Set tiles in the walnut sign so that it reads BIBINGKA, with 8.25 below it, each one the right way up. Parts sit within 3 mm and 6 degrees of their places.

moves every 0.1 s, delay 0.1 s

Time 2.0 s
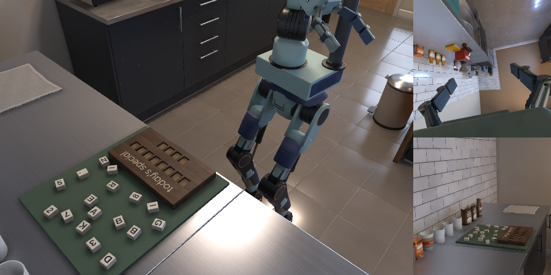C540 R589594445545549426580514558138e589539577

hold
B504500500
B514500500
B528500500
B541500500
B552500500
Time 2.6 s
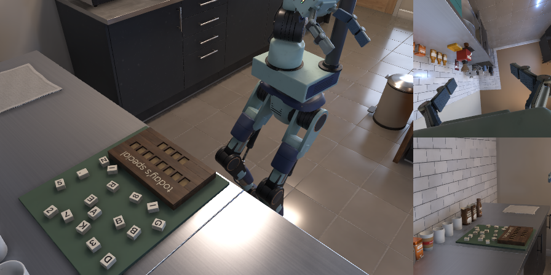C540 R581594439545549426580515558138e581539570

B558500500
B561500500
B560500500
B556500500
B549500500
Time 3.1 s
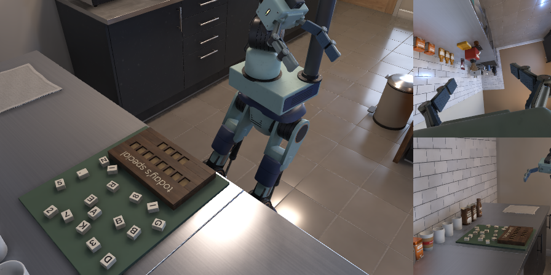C540 R555594418545550426580514558138e555539549

B538500500
B526500500
B512500500
hold
hold
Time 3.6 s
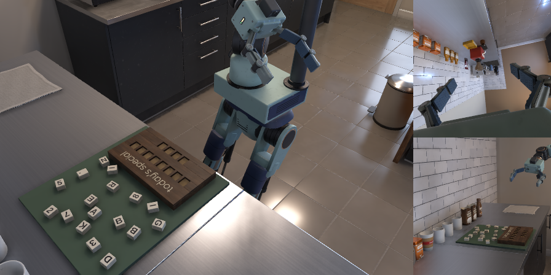C540 R546594410545550426580514558138e546539542

hold
hold
hold
hold
R494505496500500501485
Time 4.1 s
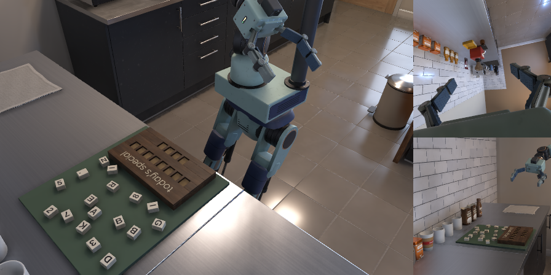C540 R546594411545549426580514558138e546539542

R486511491500500503470
R475520487500498507500
R467529485501497512468e483495472
R457537483502496519500e479496469
R456539485502494523500e482498469
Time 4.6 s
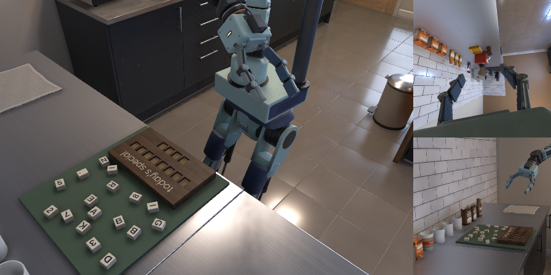C540 R531607403538558428573528562094e539537529

R472525491501496515500e490500481
R491508497500499506500e496500496
R500499501e498500503
R494504500500499504484e497500498
R474521494502494515500
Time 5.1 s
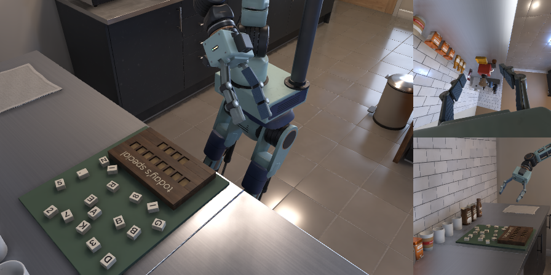C540 R523614401532564430565539566092e535536523

R457536490503490525471
R450541490504487529500
R450539492505484531478
R451536493506482531500
R450536493506480531476
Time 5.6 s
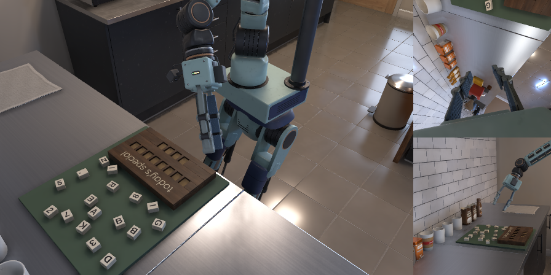C540 R497634396510581442517556581047e532539504

R451534493507479530500
R452533494508477530500
R453533492508475530500
R456532491509474528500
R457534489510472527500
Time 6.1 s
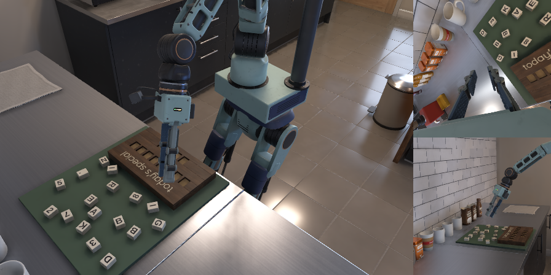C540 R471653391486587453451535580034e525546485

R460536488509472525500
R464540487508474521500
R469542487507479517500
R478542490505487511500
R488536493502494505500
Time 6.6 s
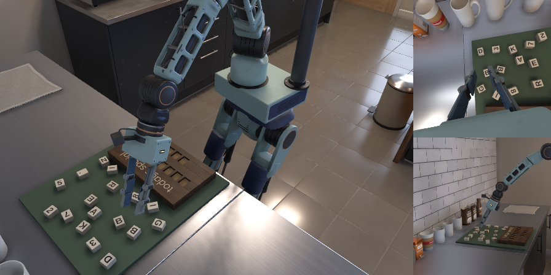C540 R453675385474587458416501554034e513559469

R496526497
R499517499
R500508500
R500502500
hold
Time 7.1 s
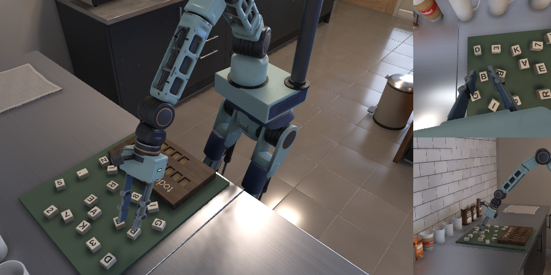C540 R452683384474587458415500552034e509563466

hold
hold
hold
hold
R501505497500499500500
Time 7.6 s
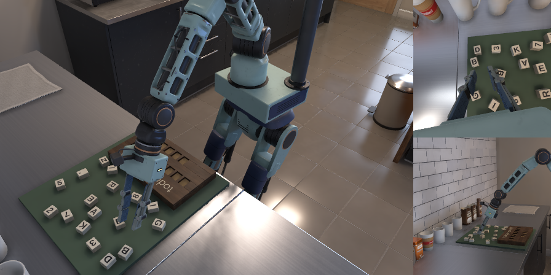C540 R452683384474587458415500553034e509563466

R501511494499498500500
R500516493499498500500
R500518494500498500500
R500515497
R500511499
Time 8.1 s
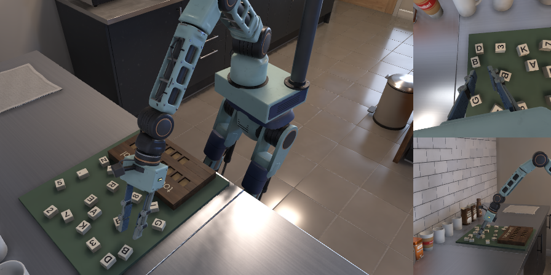C540 R452691381475587457413500550034e505568463

R500507500
R500505500499500500482
hold
hold
hold
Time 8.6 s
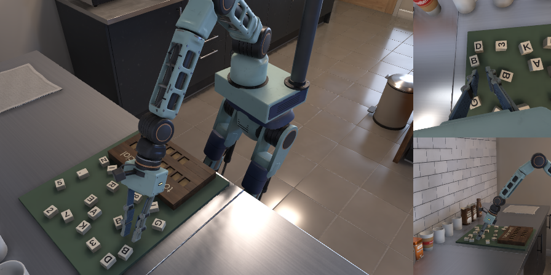C540 R452693381475586456413501550016e504569462

R500499500
R501492500
R502484503
R509475512501501500500
R516471523501503500500
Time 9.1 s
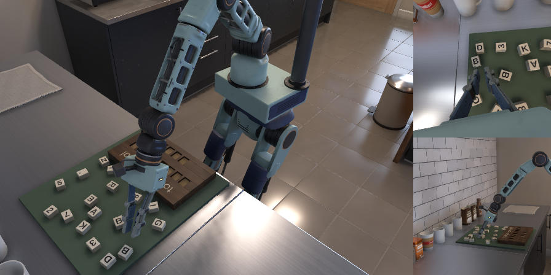C540 R453687383475586456414500550016e507565465

R526474535500505500500
R532481545500507500500
R535488549500508500500
R536494550501508500500
R534500549501507500500
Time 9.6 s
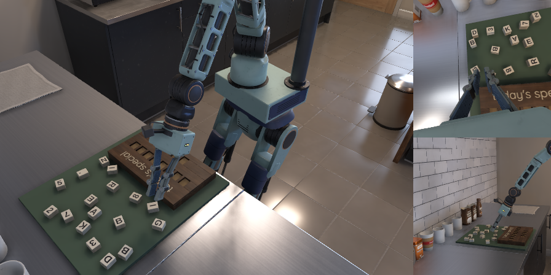C540 R470677406469586459420500560016e524549480

R533504546501507500500
R527508539501507499500
R521511530501506499500
R512513518
R505513508501502500500
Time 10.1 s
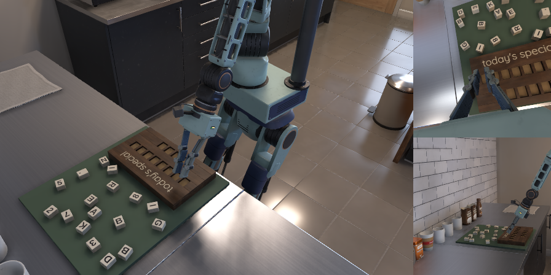C540 R483681425466586462427501568016e534544486

R501509503
hold
hold
hold
hold
hold
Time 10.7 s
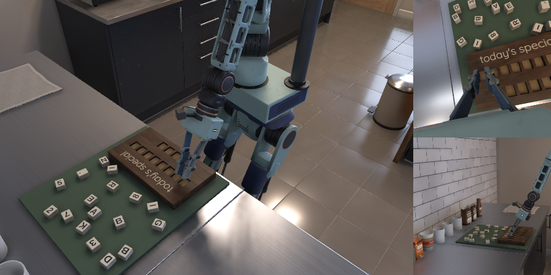C540 R484683426466586463428500569016e533545485

hold
R499493498
R497485495500499500518
R491480484500497500500
R482481471500496500500
R474485458500495500500
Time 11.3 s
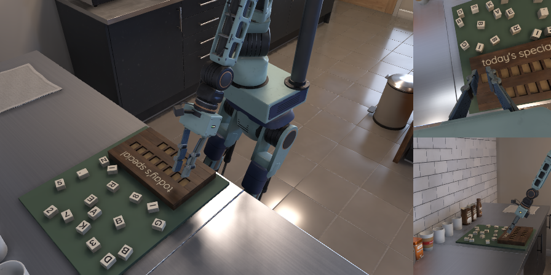C540 R481676421467586462426501567034e535544486

R470491452499494501500
R468495449499493501500e478516473
R469499449499493500500e477520471
R469503447499493500500e473524471
R469507449499494501500e471527472
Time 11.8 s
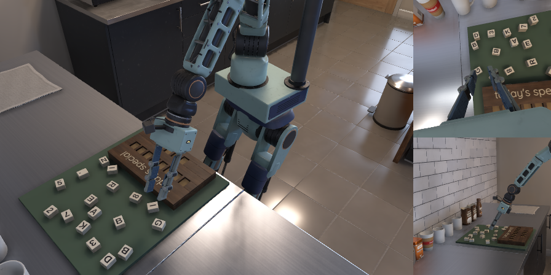C540 R465673394471586459418500558034e524554471

R470512451499494501500e470530472
R473517456498493500500e471532475
R479522466498494500500e473530480
R487525478498496501500
R494521489
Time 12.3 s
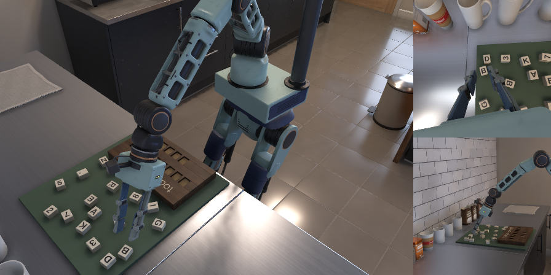C540 R450682371476586455412500548034e510571458

R498515497
R500508500
R501502500500500500500
hold
hold
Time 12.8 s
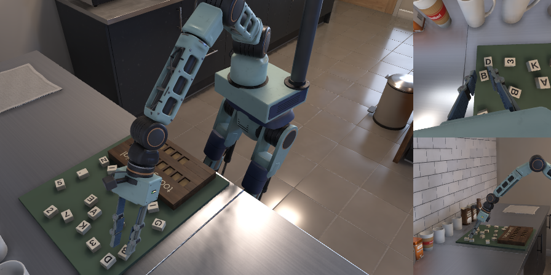C540 R450687369476585454412500547034e508573456

hold
R500505500
R500510500
R500512501
R500509501
R500507500
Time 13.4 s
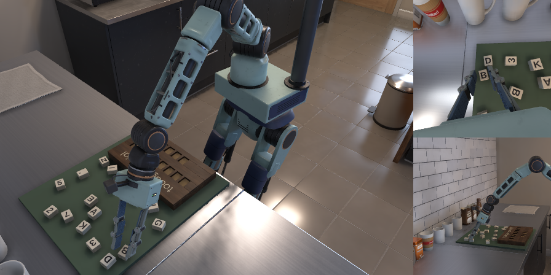C540 R450691369476585454412500547034e507575456

R500505500500500500482
hold
hold
hold
hold
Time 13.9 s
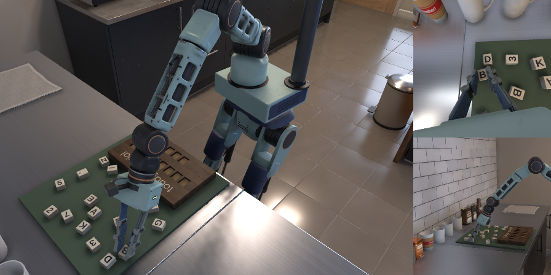C540 R450693370475585454412500547023e506576455

R500500499500500500492
R500499500
R501493501
R502485503
R507477512500501500500
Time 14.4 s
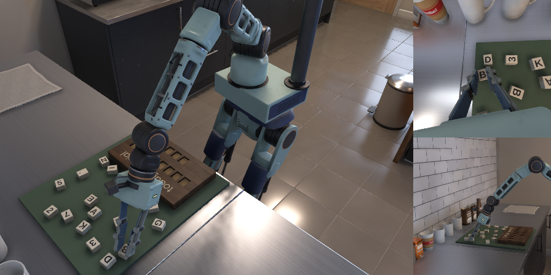C540 R450690370475585454412500547023e508574457

R514473522500503500500
R522475535501505500500
R528481545501506499500
R530488550500507499500
R530493552501507500500
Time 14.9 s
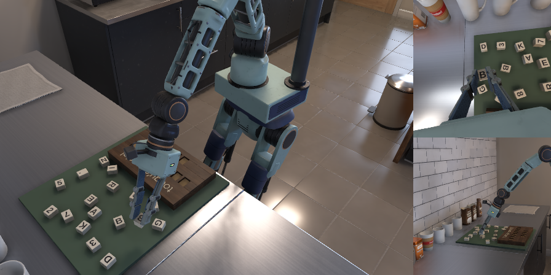C540 R462678390472585456417501555023e519556470

R531497551501506500500
R532499551501507500500
R530502550501507499500
R529505547501507499500
R523509539501506500500
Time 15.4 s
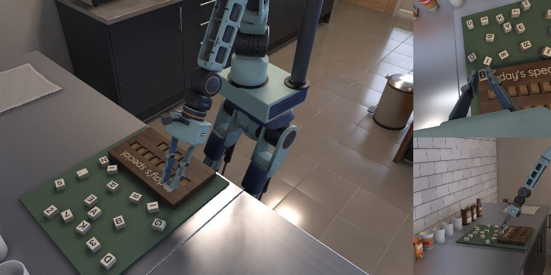C540 R479678417467585460424501565023e530545485

R517511530501505500500
R509513518501503500500
R504512507
R502507502
R501502500
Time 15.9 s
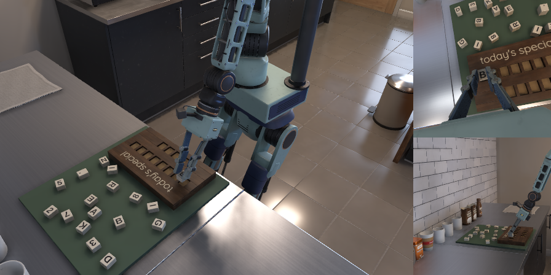C540 R484683426464585462427500569023e531545485

R500500500
hold
hold
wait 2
R501503500499501500500
R502507499
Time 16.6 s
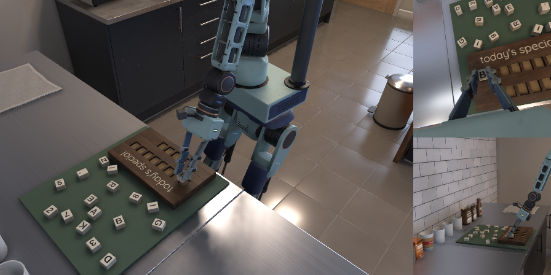C540 R484684426464585462427500569023e530545485

R502508499500500499500
R500506500
R500505500
R500505500
R500505500
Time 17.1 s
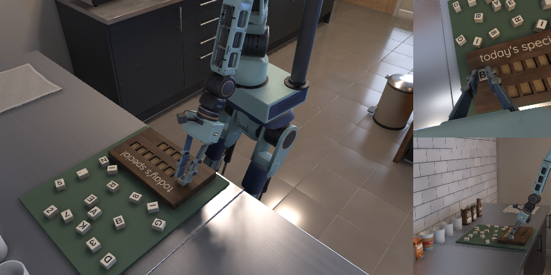C540 R484687426465586462428501569023e528547482

R500504501
R500502500
hold
hold
R500501500500500500510
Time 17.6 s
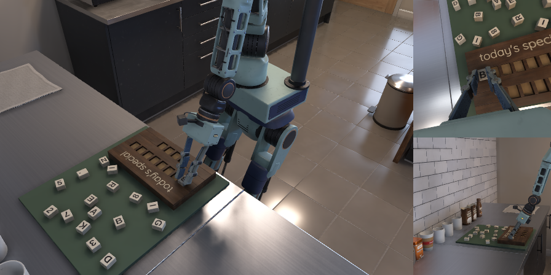C540 R484688426465585462428501569023e527547481

R500501500500500500508
hold
hold
R500495500
R499487499500499500500
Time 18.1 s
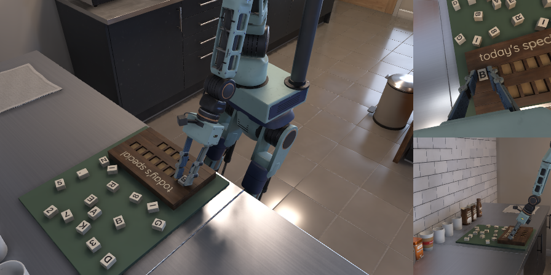C540 R484688426465585462428501569031e528547482

R496483496500495500507
R492484491500489500500
R488487489500485500500
R487488488500483500500
R487491488500483500500
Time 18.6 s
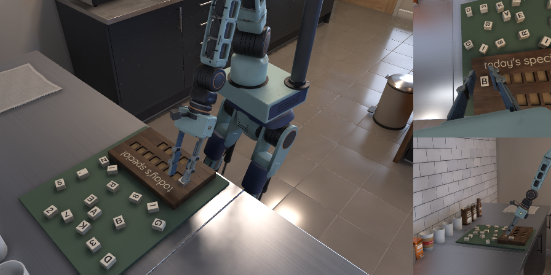C540 R480680421473586456415500552038e520544491

R487495487500484499500
R486498487500484499500
R486498487500484500500
R485499486500482500500
R480503480500475500500e440528521
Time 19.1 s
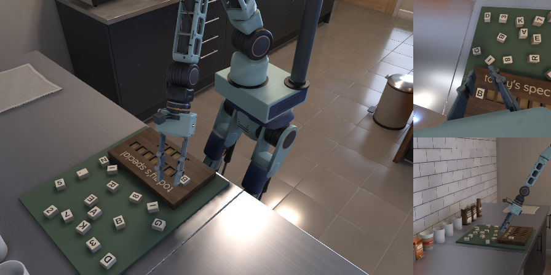C540 R472678414489586451403500522038e498549500

R474507476500468500500e430543521
R476513478499468500500e434549516
R483518485499475500500e451545508
R492518492499486500500
R497516497500495500500
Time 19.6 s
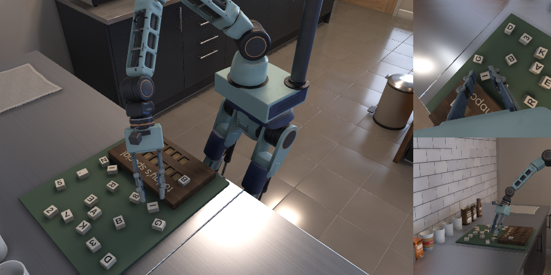C540 R462685404513586451403500475038e469571506

R500509499
R501503500
hold
hold
hold
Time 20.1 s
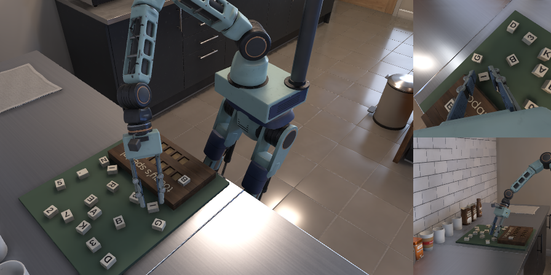C540 R462687404513586451403500474038e468572505

R501505500
R501510501
R501512501
R500510500
R500507500
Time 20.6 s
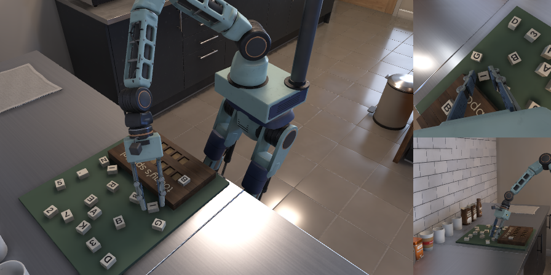C540 R462692405513586451403500474038e467575504

R500504500500501500483
R500502500
R500501500
hold
hold
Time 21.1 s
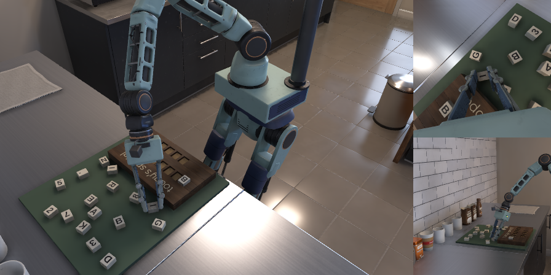C540 R462693404513586451403500475029e467575503

hold
R500499500
R500491501
R502481503500498500500
R508470513500492500500
R515465525500485500500
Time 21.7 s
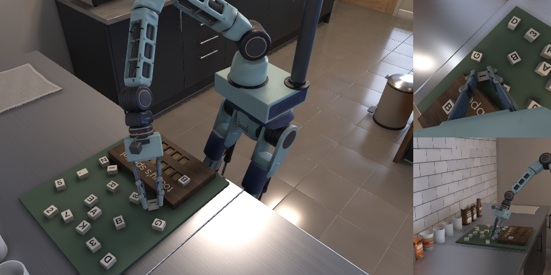C540 R463687406514587452404500473029e468571508

R522472540500477500500
R527485548500472500500
R525499543499473499500
R521509534500478499500
R513514521501486499500
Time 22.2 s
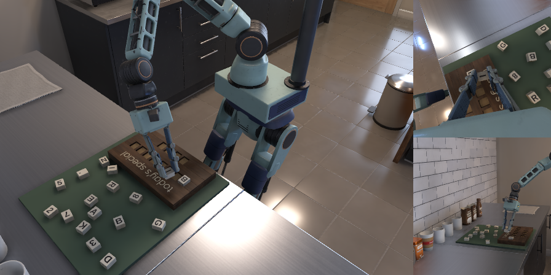C540 R475679427532586461424499435029e466572528

R506514509501493499500
R502509502500497500500
R500503500
hold
hold
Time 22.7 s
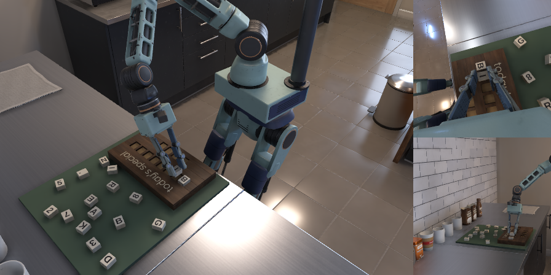C540 R477683431536586465431499428029e464575528

hold
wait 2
R501504500
R501507500501500500500
R501507500
R500506500
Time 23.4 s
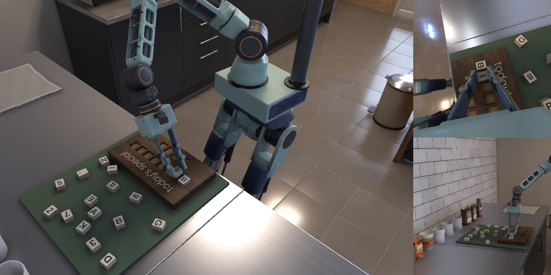C540 R477685431536587465431500428029e464576527

R500505500
R500505500
R500505500
R500504500
R500502500
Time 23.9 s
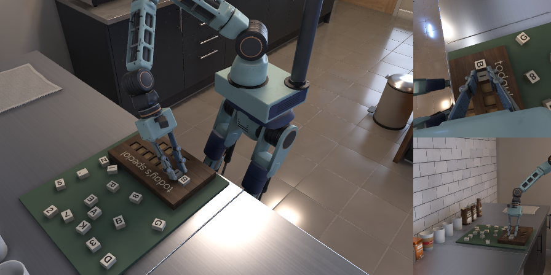C540 R477688431536587465431500428029e463577526

hold
hold
R500500500
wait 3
R500500500500500500510
R500500500500500500508
hold
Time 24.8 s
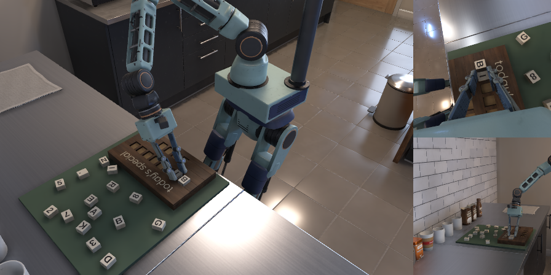C540 R477688431536587465431500428035e463577526

hold
R500497499
R499491499
R495485496500506500500
R489482488500517500503
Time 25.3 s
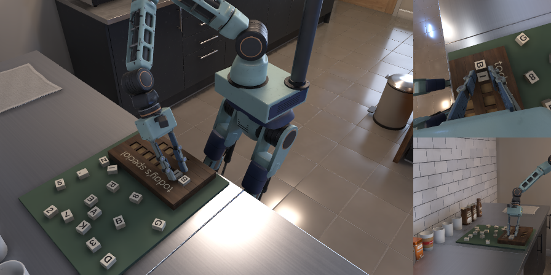C540 R477685430535587465430500429037e464574527

R483483480500527500500
R477487475500534500500
R474492472500538500500
R473495471500538500500
R473497471500537500500
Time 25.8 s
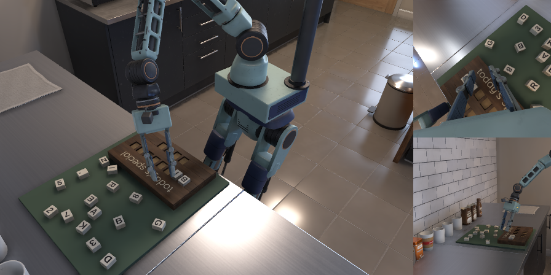C540 R466679418511587452402500479040e477560515

R474499473500535501500
R476500474500533501500e536487449
R478500476500532501500e535493450
R479502478500530501500e537498449
R480504479500529501500e538504448
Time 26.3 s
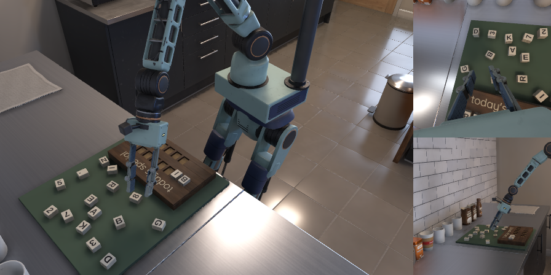C540 R453678404480587454409501541040e495555488

R480506479501531501500e539511446
R481509480501532501500e538517446
R483512483500529501500e534522450
R487514487500524501500e527524458
R492515493501515501500e517521471
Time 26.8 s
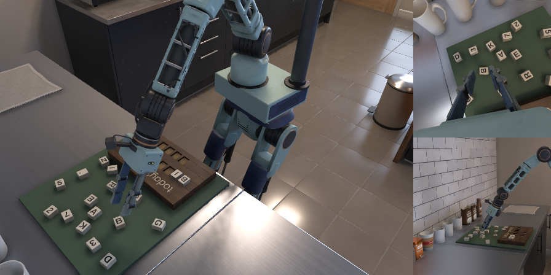C540 R443683393460587471444502583040e512564463

R497515498501507501500e508515483
R499510500
hold
hold
hold
